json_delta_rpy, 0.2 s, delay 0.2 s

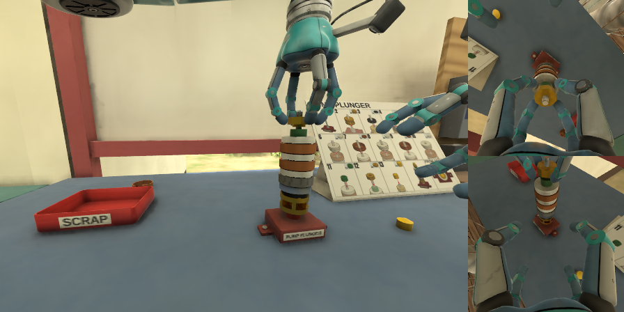R 399 -187 150, 27 72 -64, 51 -67 -54, 96, tips 0 -55 123, 55 0 123, 0 55 123, -55 0 123. L 447 -56 196, 0 0 -100, -98 -18 0, 41, tips 0 27 123, 28 0 123, 0 -28 123, -27 0 123. Base. Head 8 10. Camera 170 13 178, 98 14 -17, 14 -99 0

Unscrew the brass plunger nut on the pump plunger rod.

{"left": {"rotation": {"roll": -0.2, "pitch": 0.1, "yaw": -22.2}, "grip": 0.25, "thumb": {"thumb_x": 0.0, "thumb_y": -5.2, "thumb_z": -0.1}, "index": {"index_x": -4.2, "index_y": 0.0, "index_z": -0.2}, "middle": {"middle_x": 0.0, "middle_y": 5.6, "middle_z": 0.0}, "ring": {"ring_x": 4.1, "ring_y": 0.0, "ring_z": 0.1}}}
